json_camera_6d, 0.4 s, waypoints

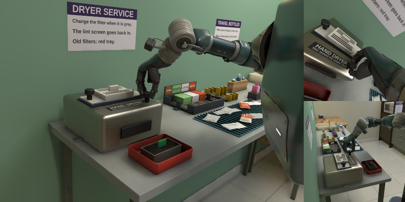R -14 -27 838, -8 95 32, -68 -28 68, 24, tips 15 26 125, 23 65 126, 6 64 125, -10 40 66, -21 39 59. Base. Camera 372, 8 -95 -30
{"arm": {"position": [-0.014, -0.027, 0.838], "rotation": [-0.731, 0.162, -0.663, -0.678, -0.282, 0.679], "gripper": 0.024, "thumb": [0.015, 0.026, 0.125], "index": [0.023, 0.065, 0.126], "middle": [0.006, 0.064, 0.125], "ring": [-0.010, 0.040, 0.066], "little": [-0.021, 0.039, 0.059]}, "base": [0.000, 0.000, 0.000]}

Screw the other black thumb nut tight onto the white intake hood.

{"arm": {"position": [-0.013, -0.030, 0.837], "rotation": [-0.731, 0.162, -0.663, -0.678, -0.282, 0.679], "gripper": 0.006, "thumb": [0.016, 0.042, 0.120], "index": [0.023, 0.059, 0.123], "middle": [0.006, 0.056, 0.122], "ring": [-0.010, 0.040, 0.062], "little": [-0.020, 0.040, 0.055]}, "base": [0.000, 0.000, 0.000]}
